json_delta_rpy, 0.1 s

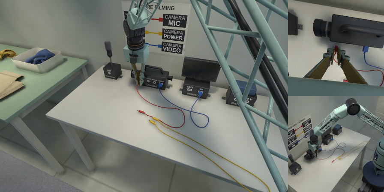R 937 97 68, 6 -5 -100, -61 -79 0, 11. Base. Camera 162 279 631, 73 -20 -66, -28 -96 -3

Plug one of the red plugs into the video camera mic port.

{"arm": {"position": {"x": 1.7, "y": -0.6, "z": -0.4}, "grip": 0.00}}
